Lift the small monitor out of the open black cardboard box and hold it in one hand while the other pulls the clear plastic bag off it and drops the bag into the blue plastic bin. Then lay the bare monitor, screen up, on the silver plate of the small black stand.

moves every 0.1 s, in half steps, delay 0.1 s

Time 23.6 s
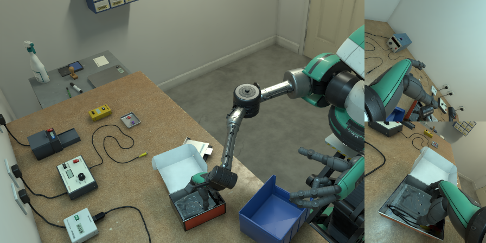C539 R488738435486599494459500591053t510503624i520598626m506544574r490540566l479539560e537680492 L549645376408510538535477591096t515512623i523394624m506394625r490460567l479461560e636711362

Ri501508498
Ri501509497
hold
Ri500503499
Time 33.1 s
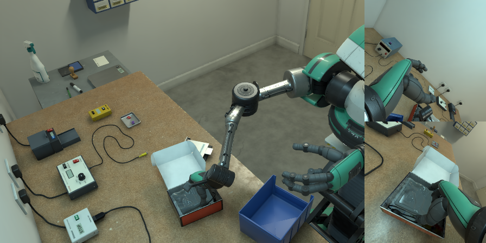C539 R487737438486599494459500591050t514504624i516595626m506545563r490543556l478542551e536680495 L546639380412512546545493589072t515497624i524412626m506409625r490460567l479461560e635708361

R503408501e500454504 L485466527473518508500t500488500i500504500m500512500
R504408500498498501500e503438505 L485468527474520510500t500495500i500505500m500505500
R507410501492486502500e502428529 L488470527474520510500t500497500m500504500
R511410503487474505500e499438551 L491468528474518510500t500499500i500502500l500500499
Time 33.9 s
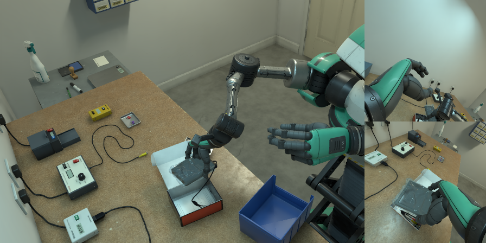C539 R490700438485596477438509578050t514504624i515595626m506545563r490543556l478542551e536659509 L541626393425523561566534568041t515481624i523425625m506425625r490460565l479461559e629700360

R515414503481466506500 L494480526474518510500
R514414504481466506500 L497480527474518510500
R514414504481468506500e511482549 L498482529474518510500
R514414504481468506500e512484546 L498484529473518508500
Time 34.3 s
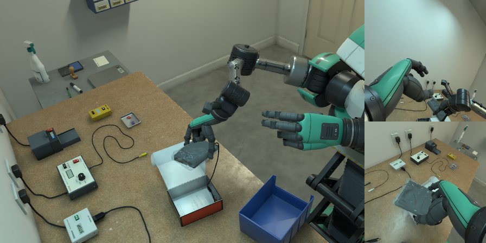C539 R493681438489591460420516558050t514505624i515595626m506545563r490543556l478542551e537655522 L539622399432532566571550550046t515484624i524423625m506423625r490460566l479461560e627695360

R515414503482468505500e511490540 L499486526473518508500
R515414503482466505500e508498535 L500486525474518510500
R519424501481466506500e505504529 L501492522475518509500
R521430500481468506500 L501490522475518509500
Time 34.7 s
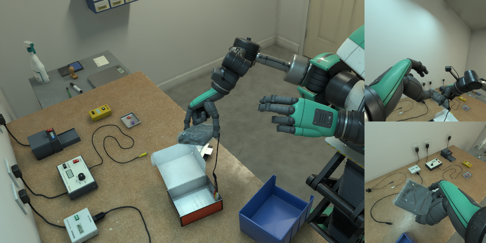C539 R497663437497584446408519534050t514505624i515595626m506545563r490543556l478542551e540653530 L539620405438541567573563528046t515484624i524423625m506423625r490460566l479461560e624691361

R525442500481468506500 L501494522473518508500
R530454499481468506500 L503494521473518508500
R530468497481466506500 L504496519473518508500
R529478495482466505500 L504496519474518510500
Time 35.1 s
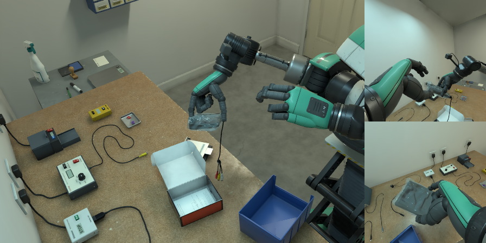C539 R503651437507576435402517509050t514505624i515595626m506545563r490543556l478542551e541654537 L540619409444551566571571505046t515484624i524423625m506423625r490460566l479461560e621687362

R529486495482468505500 L503500517474518510500
R532492496480468505500 L503500514473518508500
R534496495480466505500 L505502513474520507500
R536498494481466506500 L507502512474520507500
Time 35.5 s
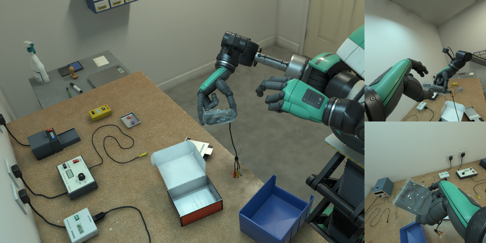C539 R510648435522567429402513482050t514505624i515595626m506545563r490543556l478542551e542660543 L540620412450560562565574481046t515484624i524423625m506423625r490460566l479461560e618683364

R537500493481468506500 L505504509473518508500
R539502492482468505500 L504504507473518508500
R539502492482466505500 L505504504474518510500
R538502490481466506500e505518518 L505504504474518510500
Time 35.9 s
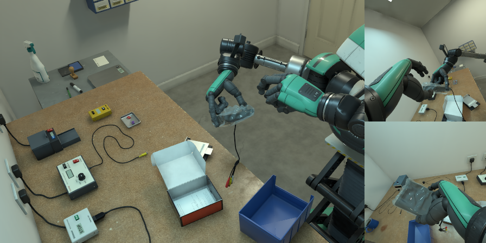C539 R519648433537558427409504458050t514505624i515595626m506545563r490543556l478542551e543666548 L541621414454569555556571457046t515484624i524423625m506423625r490460566l479461560e615679367

R538504490480468505500 L505506504473518508500
R536502491481470504500 L505506504474516507500
R523502496490480503500 L504504503484510504500
hold
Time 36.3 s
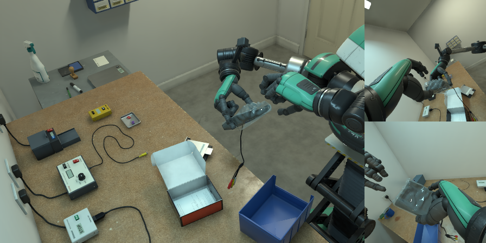C539 R527649431551550430421494438050t514505624i515595626m506545563r490543556l478542551e543670551 L542623415456576547545564438046t515484624i524423625m506423625r490460566l479461560e613674369

hold
R500498500
hold
hold
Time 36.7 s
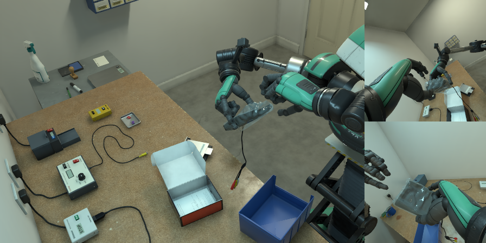C539 R527649431552550431422494437050t514505624i515595626m506545563r490543556l478542551e543670551 L542623414456577547545564437046t515484624i524423625m506423625r490460566l479461560e613674369

hold
hold
hold
hold
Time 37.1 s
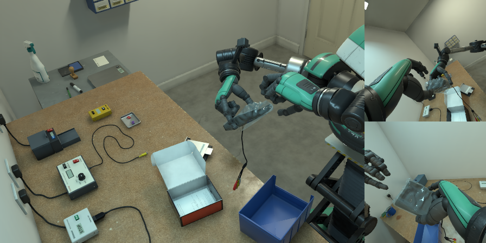C539 R527649431552550431422494437050t514505624i515595626m506545563r490543556l478542551e543670551 L542623414456577547545564438046t515484624i524423625m506423625r490460566l479461560e613674369

hold
hold
hold
hold
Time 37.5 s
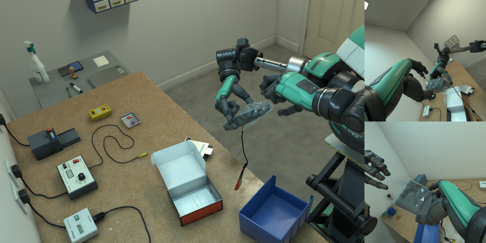C539 R527649431552550431422494437050t514505624i515595626m506545563r490543556l478542551e543670551 L542623414456577547545564438046t515484624i524423625m506423625r490460566l479461560e613674369

hold
hold
hold
hold
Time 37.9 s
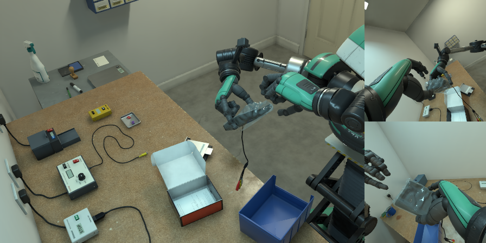C539 R527649431552550431422494437050t514505624i515595626m506545563r490543556l478542551e543670551 L542623414456577547545564438046t515484624i524423625m506423625r490460566l479461560e613674369

hold
hold
hold
hold
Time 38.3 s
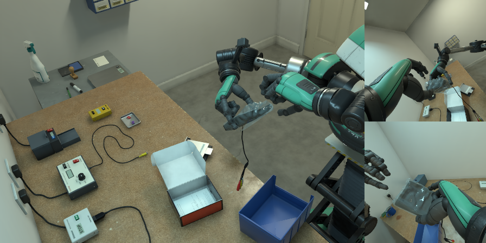C539 R527649431552550431422494437050t514505624i515595626m506545563r490543556l478542551e543670551 L542623414456577547545564438046t515484624i524423625m506423625r490460566l479461560e613674369

hold
hold
hold
hold
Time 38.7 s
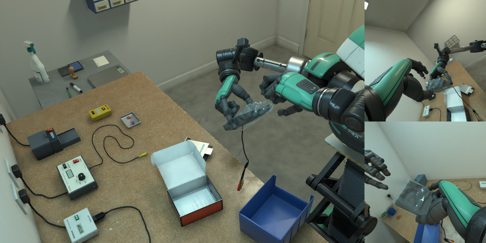C539 R527649431552550431422494437050t514505624i515595626m506545563r490543556l478542551e543670551 L542623414456577547545564438046t515484624i524423625m506423625r490460566l479461560e613674369

hold
hold
hold
hold
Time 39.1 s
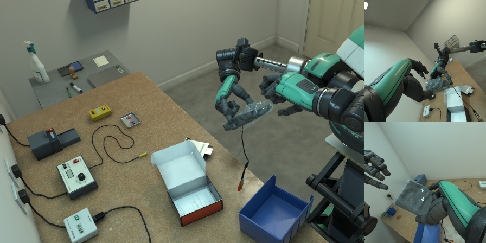C539 R527649431552550431422494437050t514505624i515595626m506545563r490543556l478542551e543670551 L542623414456577547545564438046t515484624i524423625m506423625r490460566l479461560e613674369

L498510505499500503500
L493520513497502504500
L488530516497502504500
L486534519496502505500
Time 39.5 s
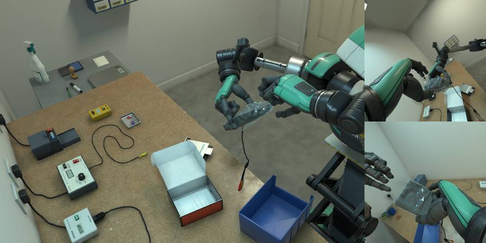C539 R527649431552550431422494437050t514505624i515595626m506545563r490543556l478542551e543670551 L541626416455576546543564436046t515484624i524423625m506423625r490460566l479461560e612676369

L485532518
L486526517
L488524516
L488522516
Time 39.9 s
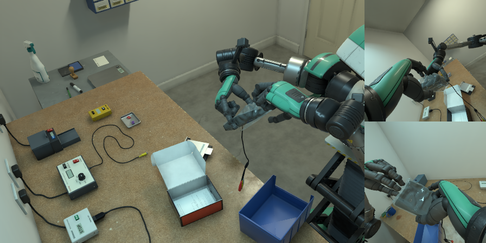C539 R527649431552550431422494437050t514505624i515595626m506545563r490543556l478542551e543670551 L538633420454576545542564435046t515484624i524423625m506423625r490460566l479461560e612680370

L485522515
L487522514
L493514508
hold
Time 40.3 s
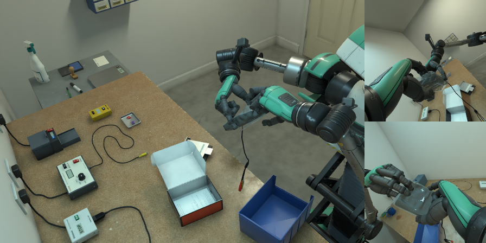C539 R527649431552550431422494437050t514505624i515595626m506545563r490543556l478542551e543670551 L535637423454576545542564435046t515484624i524423625m506423625r490460566l479461560e611684371

hold
hold
hold
Lt500496500i500503500m500503500
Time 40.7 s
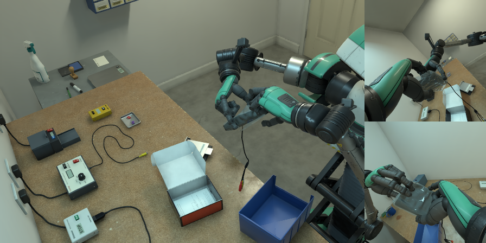C539 R527649431552550431422494437050t514505624i515595626m506545563r490543556l478542551e543670551 L535638423454576545542564435046t515484624i524423625m506423625r490460566l479461560e611684371

Lt500494500i500505500m500505500
Li500505500
Lt500496500i500505500m501505500
Lt500496500i500505500m501505500
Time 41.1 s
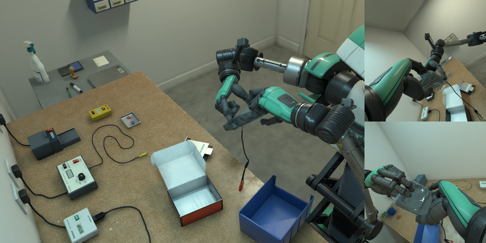C539 R527649431552550431422494437050t514505624i515595626m506545563r490543556l478542551e543670551 L535638423454576545542564435036t515479624i524428625m506428625r490460566l479461560e611684371

Li500505500m500505500
Lt500496500i500505500m500505500
Lt500496500i500505500m500505500
Lt500496500i500505500m500506500
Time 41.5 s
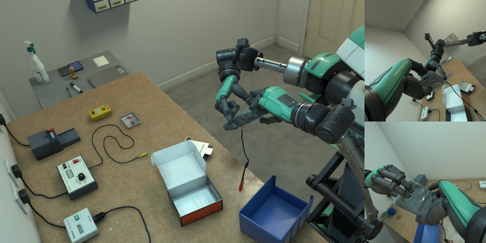C539 R527649431552550431422494437050t514505624i515595626m506545563r490543556l478542551e543670551 L535638423454576545542564435026t515474624i524434626m506434626r490460566l479461560e611684371

Lt500496500i500505500m500506500
Lt500496500i500506500m500506500
Lt500496500i500506500m500506500
Lt500495500i500506500m500506500
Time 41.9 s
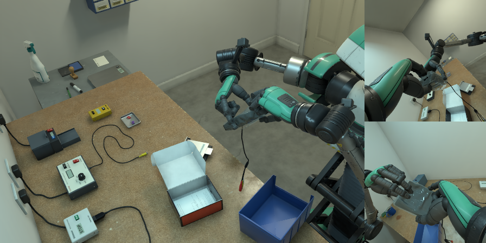C539 R527649431552550431422494437050t514505624i515595626m506545563r490543556l478542551e543670551 L535638423454576545542564435016t515471625i524440626m507440626r490460566l479461560e611684371

Lt500499499i500507499m500507499
Lt500499499i500508499m500508498
Li500508499m500508498
Li499507499m499508499
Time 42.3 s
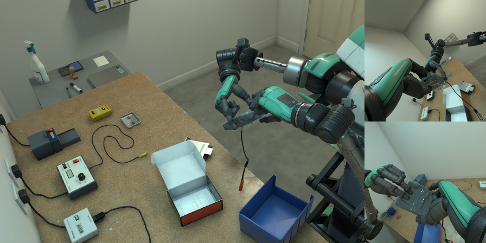C539 R527649431552550431422494437050t514505624i515595626m506545563r490543556l478542551e543670551 L535637423454576545542564435013t515473625i525445626m507445627r490460566l479461560e611684371

R500496500497500499500 Li499508498m499508498
Lt500492498i498505498m499505497
Lt501485497i497507498m499507496r500500498l500500498
R501498502500500500500 Lt501479495i496509497m499509495r500500497l501500497
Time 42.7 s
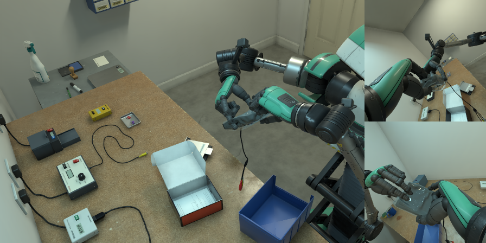C539 R527649431552549430422493437050t513505624i515595626m506545563r490543556l478542551e543671551 L535637423454576545542564435013t515476625i525448626m507447627r490460566l479461559e611684371

Lt502479495
R501498502 Lr500500497l501499497
Lt502479495i498510496m499510495r500500497
Ll500500498
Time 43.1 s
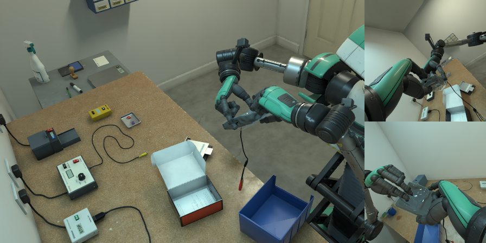C539 R527649431552549430422493438050t513505624i515595626m506545563r490543556l478542551e543671551 L535637423454576545542564435012t515475625i524448626m507447627r490460562l479460556e611684371

Lr500500497l500500498
Li497511496l500500498
Rt504535495i502471500 Lr500499497l500499498
Rt503524500i501479502m500499503r500499502l500499501 Lm498511495l500499498
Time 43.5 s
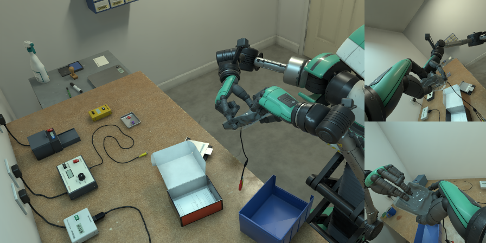C539 R527649431552550430422493438050t513505624i515595626m506545563r490543556l478542551e543671551 L535637423454576545542564435012t515474625i525448626m508447627r490460559l479460553e611684371

Rt502503503i500496502m500499506r500499503l501497503
Rt503490501i500506500m500498508r500498508l501498507 Lt501478494r500499499l500499499
Rt503487499i501507499m500499508r500499505l501499506 Ll500499499
Rt503488497i501507498m500500506l500500504 Lr500499499
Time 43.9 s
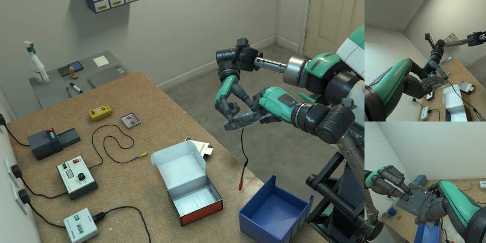C539 R527649431552549430422493438057t514498626i515598626m506543570r490541562l479539556e543671551 L535638423454576545542564435012t515475625i525448626m508448627r490459557l478458551e611684371

Rt500494498i500503499r500500502l500500502 L500496500501500502500r499499499
Rt500499500 Lr499499499
R498502501r500500502 Lr500499499
R493512508499500503500r500500502 L503498501
